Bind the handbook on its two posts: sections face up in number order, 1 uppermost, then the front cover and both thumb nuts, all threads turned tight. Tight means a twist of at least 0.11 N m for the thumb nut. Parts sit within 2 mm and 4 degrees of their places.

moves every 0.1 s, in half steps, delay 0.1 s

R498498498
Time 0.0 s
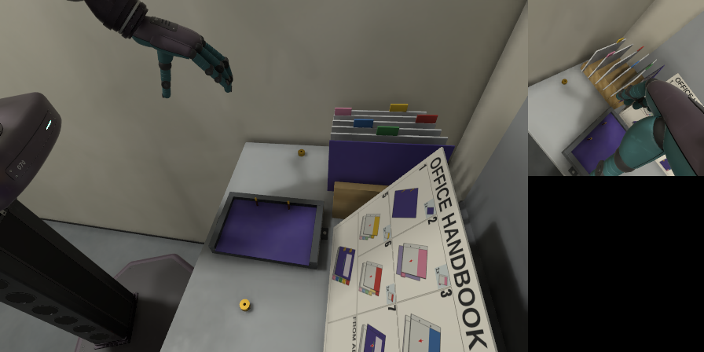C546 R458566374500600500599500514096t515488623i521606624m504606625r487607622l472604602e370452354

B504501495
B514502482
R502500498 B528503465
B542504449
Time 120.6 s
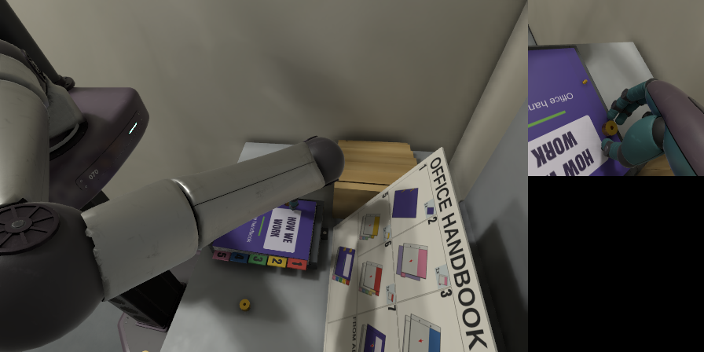C546 R496631354501600500444500583026t514526624i523567625m507567625r490540566l478539560e456545276

R498498504499352503500
R498498504498352501500
R499498503498350501500
R499498503497350499500
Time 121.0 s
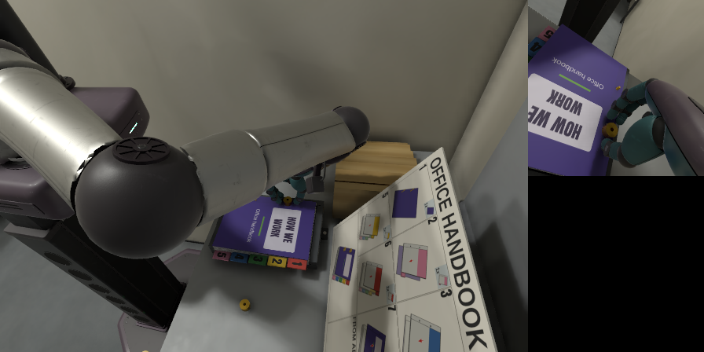C546 R496631354500600501403500525026t514526624i523567625m507567625r490540566l478539560e467544289

R498498501497352499500
R498498501497352499500e545466581
R498498501497352499500
R500498500497350499500
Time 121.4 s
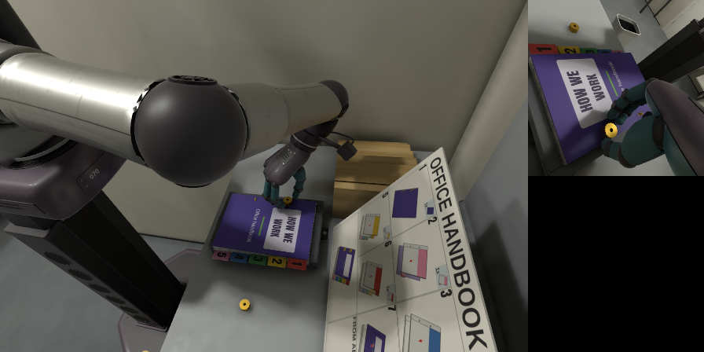C546 R495631354500600501422501438026t514526624i523567625m507567625r490540566l478539560e478538306

R499496498497350499500e516448544
R497496499497352499500
R497498499499352498500
R497498499499352498500e494438501
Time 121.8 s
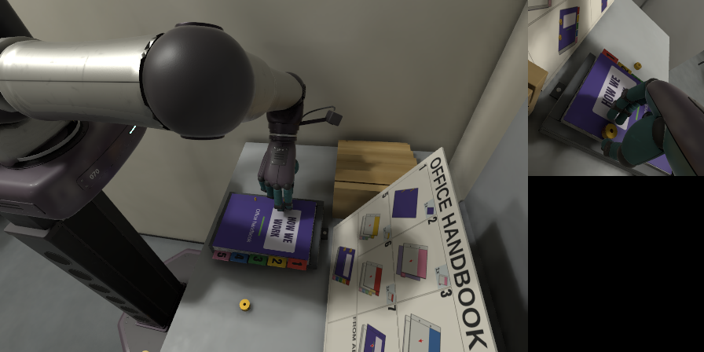C546 R496631354500600500493500400026t514526624i523567625m507567625r490540566l478539560e480529311

R497498499499352498500
R496498500500352500500e478434474
R496498500500352500500
R494498501500352500500e459430450
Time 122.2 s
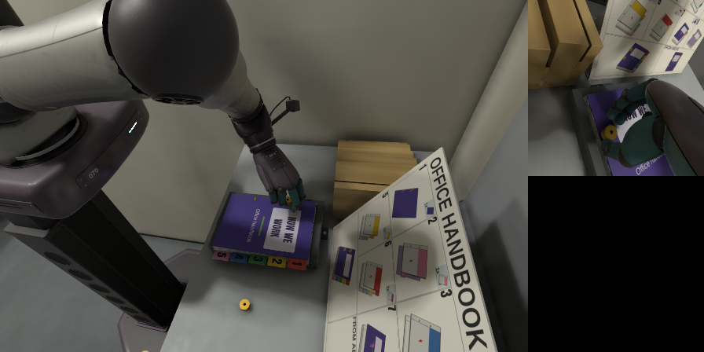C546 R496631354500600500569500427026t514526624i523567625m507567625r490540566l478539560e477519308

R495498499500354500500
R495498499502354499500
R495498499502352499500e433442425
R492498498502362499500
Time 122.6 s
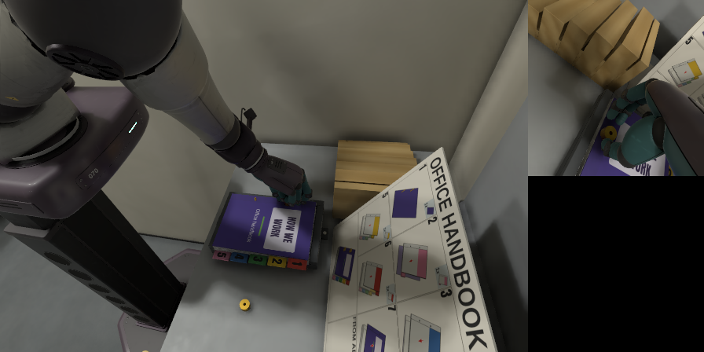C546 R496630355500600500600500500027t515526624i523567625m507567625r490540566l478539560e469508299

R490498494500402500500
hold
hold
hold
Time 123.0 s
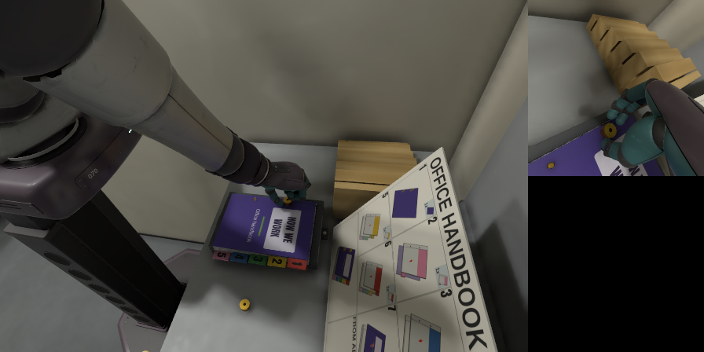C546 R495630354500600500591500542026t514526624i523567625m507567625r490540566l478539560e463504293

hold
R499500498
R499506498500500500500
R499510498t501505500i500496500m500494500
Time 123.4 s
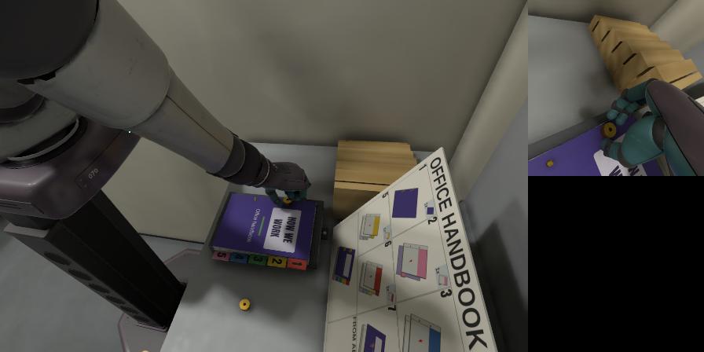C546 R495631354500600500591500542026t514526624i523567625m507567625r490540566l478539560e463505293

R498510501
Rt500505500i500496500m500494500
Rt500504500i500496500m500494500
Rt500499500i500496500m500494500
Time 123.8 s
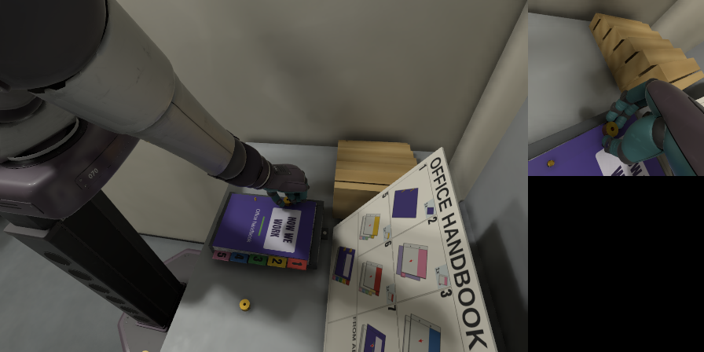C546 R495632354500600500591500542015t515531625i524562625m507560626r490540566l478539560e463506293

Ri500496500m500499499
R497500499t500503499i500500499m499498499
Rt501510498i500499499m499496498r500501499l500500499
Rt501514496i499495498m499493497r500500497l500500497
Rm500492497l501500497
R500498500500506500500t501509498m500493498r500500497
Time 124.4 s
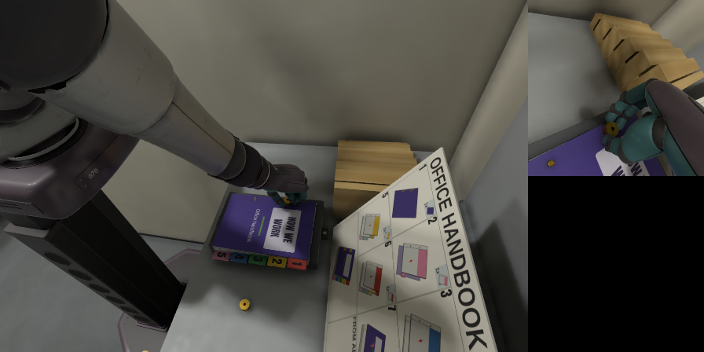C546 R495632354500600500591500542013t515532624i524561625m506559626r490540565l478540558e463506293

R501498502500542500500r500500497l501501498e517512518
R498498501500586500500r500500497l500500498
R498500501500618500500t501511497i499496499m500495497r500500497l500500498
R497500499500634500500t502513496m500495497r500500497l500500498e559556565
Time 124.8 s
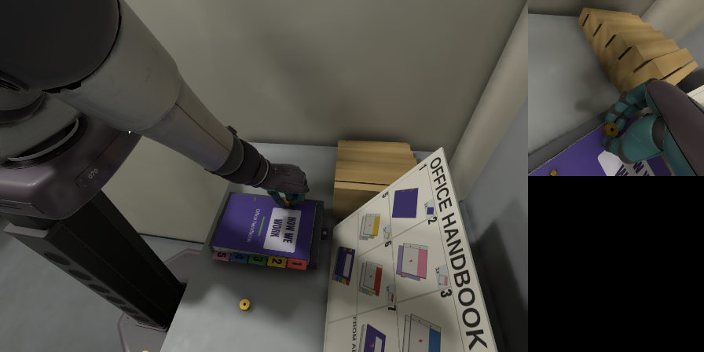C546 R496632354500600501599500517013t514531625i523559625m506558626r490540561l479540555e468509297

R497500499498638501500t502515496m500494497l500501498
R497500499498640501500t503516495i499496499r500501498l500501498e550572559
R497498499497640499500t504516495m499493497l500501498
R496498500498642501500r499501499e535578544
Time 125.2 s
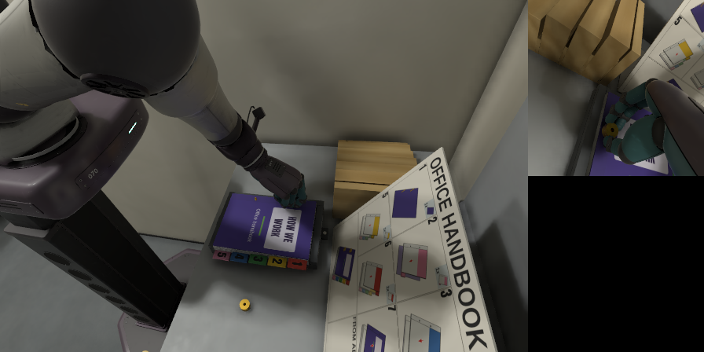C546 R496632354500600501583500444013t513531624i523559625m507558625r491540558l479541552e476519306

R497498502498642501500r499501499l500501499
R497498502498642501500e519574521
R498498501498640501500
R498498501498640501500i500494498r500502499
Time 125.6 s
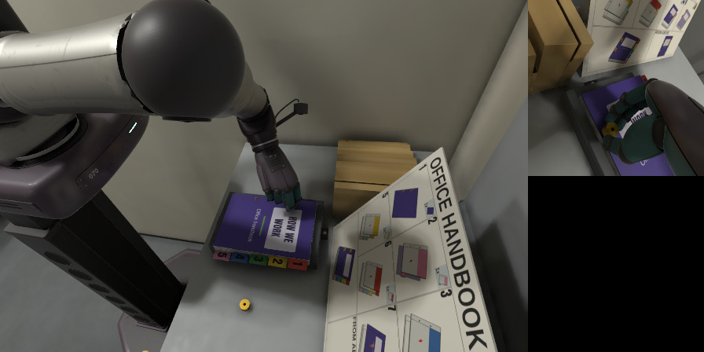C546 R496632354501600500519500402012t514532624i523560625m506558625r490541557l478542551e479531310

R500498500499642503500
R500498500501642502500e491560477
R499498498500642500500
R499498498500642500500
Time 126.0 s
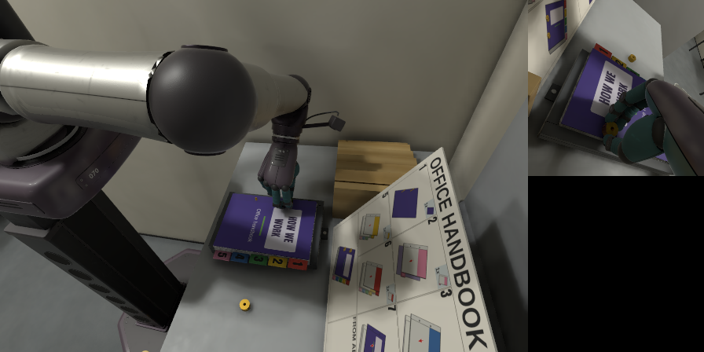C546 R496632355500600500445500417012t514532624i524560625m506558625r490543556l478542551e479540308

R500498496500642500500
R501498497500642500500
R500498496500642500500e451536420
R500498496500642500500
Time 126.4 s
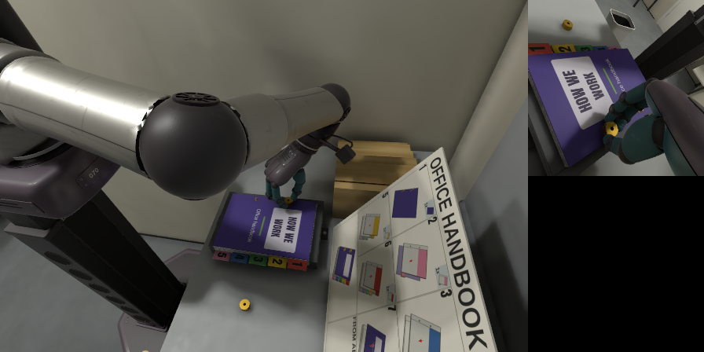C546 R496632354500600499402500480011t514532624i524560625m506557625r490543556l478542551e473545298

R498498497502642499500
R498498497502642499500
R498498497503642501500e403520397
R498498497503642501500
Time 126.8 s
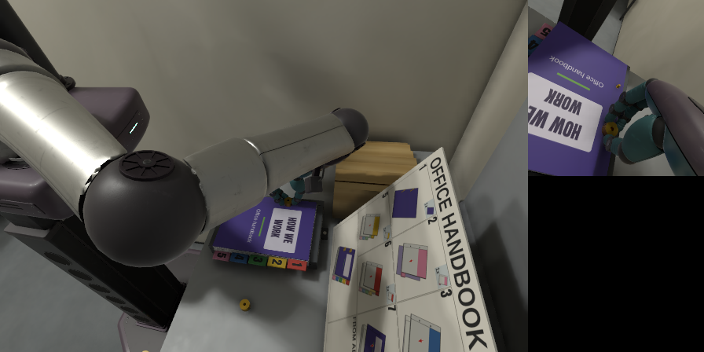C546 R496632354500600499416501555011t514532624i524560625m506557625r490543556l478542551e461549282

R498498497503642501500
R498498497502640499500
R497498499502636499500e417458437
R497498499502628499500
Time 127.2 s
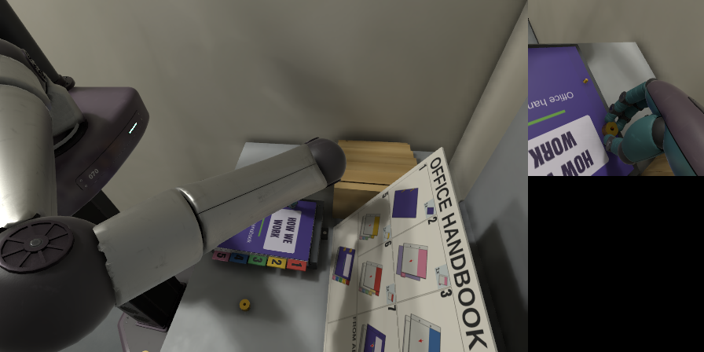C546 R496632354500600499469501595011t514532624i524560625m506557625r490543556l478542551e449548272

R497498499502606499500
R496498500503578498500
R496498500502554499500e523404519
R497500502502540499500t504514496i498493498e547392545
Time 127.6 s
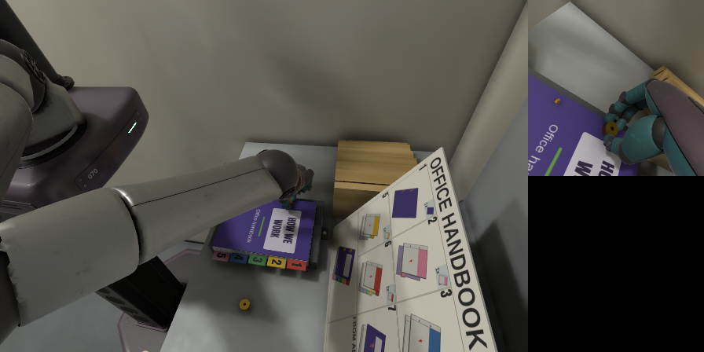C546 R496632354499600499531501595011t514533624i524560625m506557625r490543556l478542551e443536267

R491504505501534502500e579358588
R491502505501532502500
R493500504501532502500
R497498499502532499500t508514496
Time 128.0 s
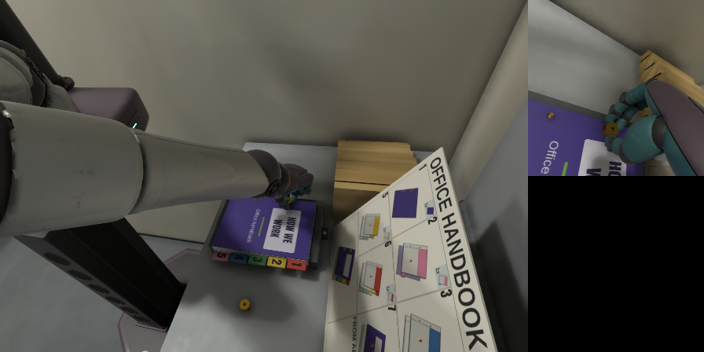C546 R495632354499600500552500586011t511533624i524559625m505558625r490543556l478542551e458508286

R499498498501532497500t507511497i499496498m500495498
R501498497499524498500t503504499i500499499m500498499
R499498498499514498500t499499500i500501500m500501500
Rt499497500i500503500m500503500e505494513
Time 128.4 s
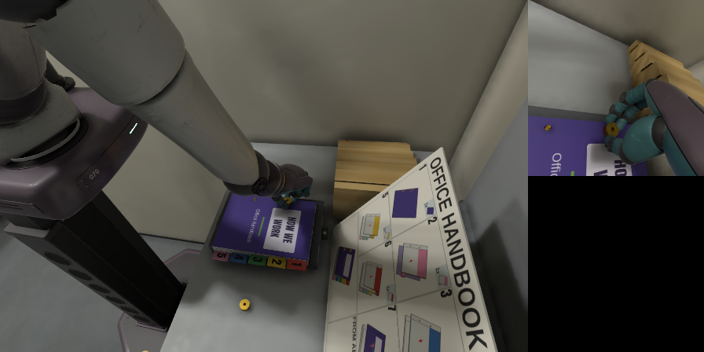C546 R495632354499600501564500577013t511532624i524559625m505558625r490543556l478542551e465498302

Rt500495500i500505500m500505500
Rt503494500i500507500m500509500r500498503l501498502
R500498500t503497501r500497504l500499502
Rt503499501m501504500r500499505l500498506
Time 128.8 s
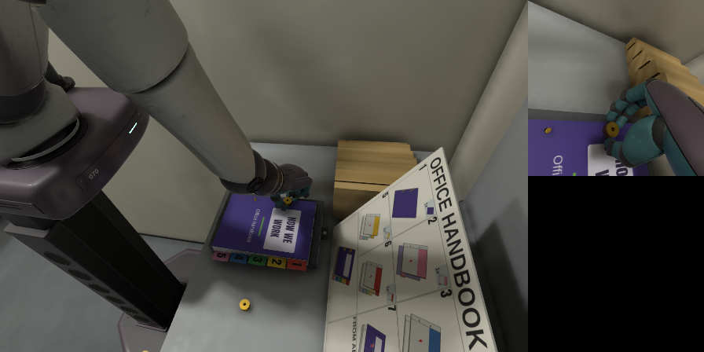C546 R495632354500600501565500576025t512526624i524566625m505566625r490542558l478541552e466498303

Rt502501500m501500500r500499503l500499504
R498494501500492500500r500500502e487508470
R497490502500484500500r500500502l501500502e473522437
R496490500500472500500r500500502
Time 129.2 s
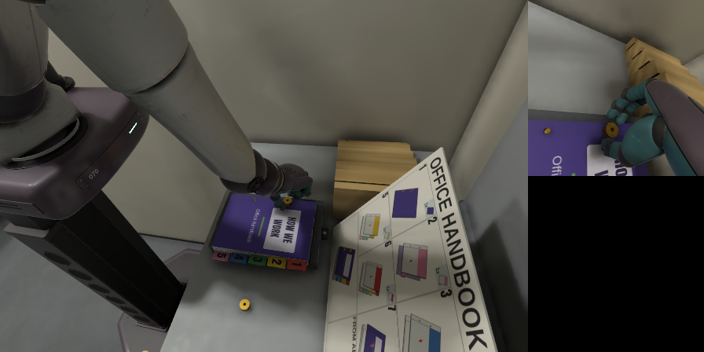C546 R495632354500600500564500577026t515527624i524567625m506567625r490540562l478540557e464499299

R494496501500464500500r500500502
R500496496499460498500r500500502l500500502e388668315
R507494492499460498500r500500502
R507492492501460497500r500500502
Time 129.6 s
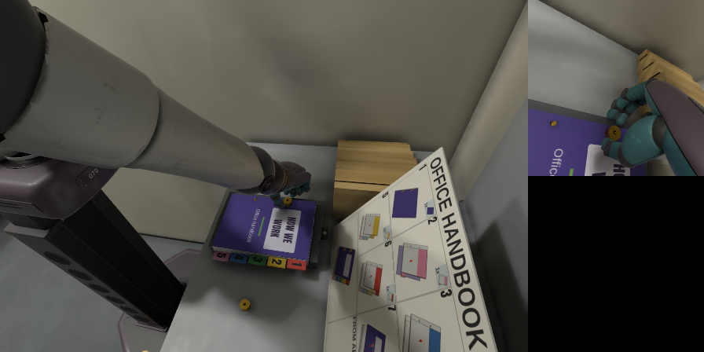C546 R494631355499600500550501587026t515527624i524567625m506567625r490541564l479539558e455512280

R502494496502458499500
R500498500502448499500
R498498501500420500500
R498498501500390500500
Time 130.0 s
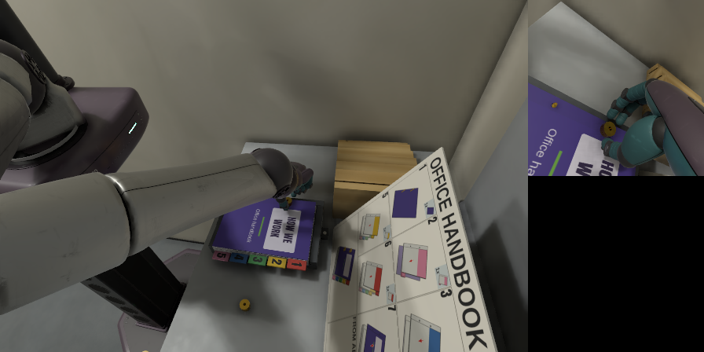C546 R496631354500600500524500597026t515527624i524567625m506567625r490541566l478539560e443538267

R498498504501368502500
R498498504501356502500
R498498504501352502500
R499498503501350502500
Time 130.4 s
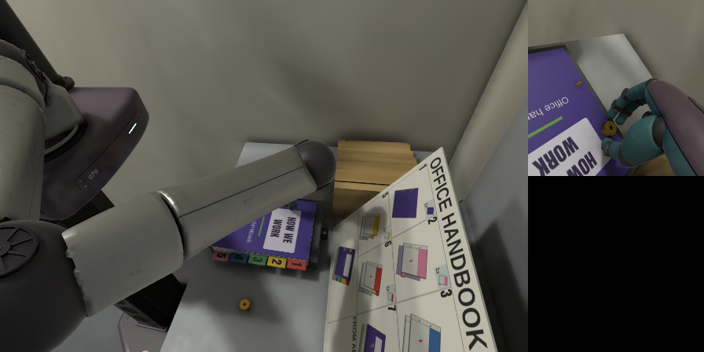C546 R496631354500600500464501593026t515527624i524567625m506567625r490541566l478539560e450547272

R499498503499350503500e601496606
R499498503498350501500
R499498503498350501500
R499498503497350499500
